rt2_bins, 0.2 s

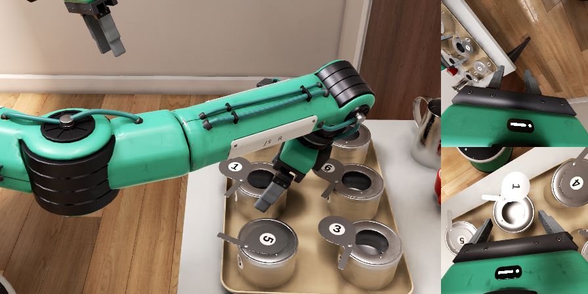R 590 -635 63, -19 37 -91, 89 46 0, 104. L 527 -297 202, 14 -31 -94, 9 95 -30, 45. Camera 74 -1050 663, 54 56 -63, 72 -69 0

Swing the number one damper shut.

0 128 128 112 128 128 128 14 128 128 128 128 128 128 151
